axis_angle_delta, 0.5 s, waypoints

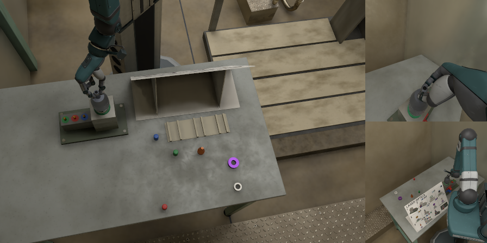R 173 -433 245, 40 -13 -91, -32 -95 0, 4, tips 16 33 123, 16 59 125, 7 45 62. Base. Camera 647 -678 1296, -18 32 -93, 75 65 8

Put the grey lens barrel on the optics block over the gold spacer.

position: 0.0 0.0 -1.2; rotation: -0.26 -0.80 0.55 0.2; gripper: 0.0; thumb: 0.2 1.6 -0.6; index: 0.3 -1.5 -0.6; middle: 0.0 0.0 0.0
base: 0.0 0.0 0.0
